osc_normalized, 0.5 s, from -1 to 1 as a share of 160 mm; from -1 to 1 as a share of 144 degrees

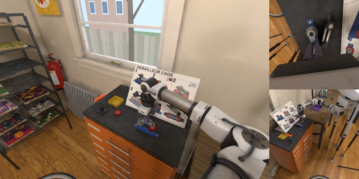R 718 -142 84, 1 0 -100, 77 -64 1, 9. Base. Head -8 33. Camera 259 -12 593, 83 -12 -55, -14 -99 0

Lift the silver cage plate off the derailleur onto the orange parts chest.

[0.180, 0.212, 0.117, -0.001, 0.000, 0.218, 1.00, 0.000, 0.000, 0.000, 0.000, 0.000]
